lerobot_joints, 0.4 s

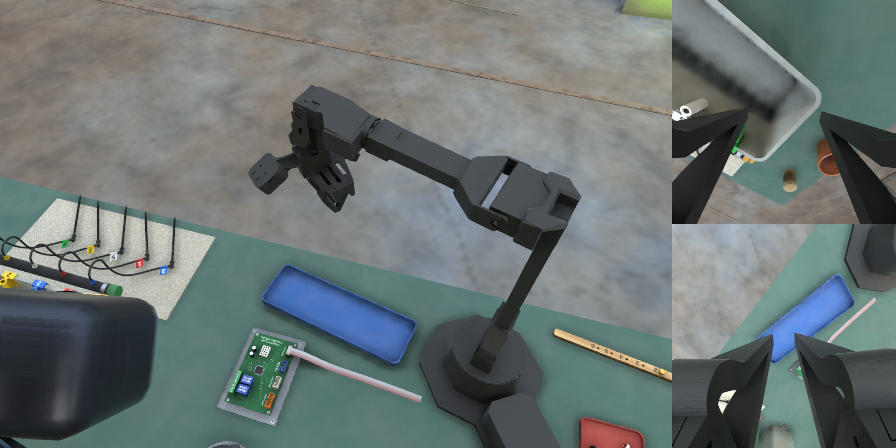R joints 40 -1 88 -3 100 -61, 317 -267 243, -6 -12 -99, -98 -19 8, 19. L joints -1 -4 99 2 85 1, 395 469 199, -1 -3 -100, -3 100 -3, 66. Camera -248 -122 879, 62 -17 -76, -27 -96 -1
{"right_j1.pos": 40.4, "right_j2.pos": -1.4, "right_j3.pos": 88.4, "right_j4.pos": -3.3, "right_j5.pos": 99.9, "right_j6.pos": -61.2, "right_grip.pos": 29, "left_j1.pos": -0.8, "left_j2.pos": -3.8, "left_j3.pos": 99.3, "left_j4.pos": 1.5, "left_j5.pos": 85.4, "left_j6.pos": 0.7, "left_grip.pos": 100}

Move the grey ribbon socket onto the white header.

{"right_j1.pos": 47.0, "right_j2.pos": 4.6, "right_j3.pos": 87.7, "right_j4.pos": -2.9, "right_j5.pos": 97.4, "right_j6.pos": -88.4, "right_grip.pos": 30, "left_j1.pos": -0.8, "left_j2.pos": -3.8, "left_j3.pos": 99.3, "left_j4.pos": 1.6, "left_j5.pos": 85.4, "left_j6.pos": 0.7, "left_grip.pos": 100}
